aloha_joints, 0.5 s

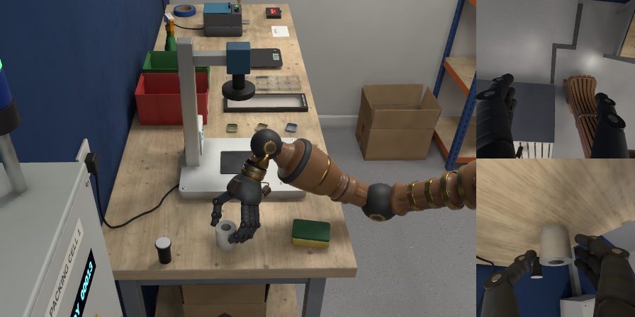R joints 38 29 86 53 -97 -128, 683 -339 948, 42 42 -81, -71 71 0, 62, tips 0 -41 145, 23 39 147, 0 39 147, -23 39 147. L joints -12 140 121 -49 56 -66, 435 370 1054, 0 0 -100, 0 -100 0, 126, tips 0 76 145, 23 -74 147, 0 -74 147, -23 -74 147. Torso joints 686. Camera 664 519 1824, -1 -79 -61, -100 1 0
[-0.202, 2.448, 2.115, -0.859, 0.974, -1.159, 1.00, 0.000, 0.076, 0.145, 0.023, -0.074, 0.147, 0.000, -0.074, 0.147, -0.023, -0.074, 0.147, 0.661, 0.499, 1.494, 0.925, -1.694, -2.232, 0.49, 0.000, -0.041, 0.145, 0.023, 0.039, 0.147, 0.000, 0.039, 0.147, -0.023, 0.039, 0.147, 0.686]

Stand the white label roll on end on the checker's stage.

[-0.203, 2.448, 2.115, -0.858, 0.974, -1.159, 1.00, 0.000, 0.076, 0.145, 0.023, -0.074, 0.147, 0.000, -0.074, 0.147, -0.023, -0.074, 0.147, 0.660, 0.499, 1.494, 0.925, -1.694, -2.231, 0.26, 0.000, -0.033, 0.145, 0.023, 0.039, 0.147, 0.000, 0.022, 0.146, -0.023, 0.039, 0.147, 0.686]
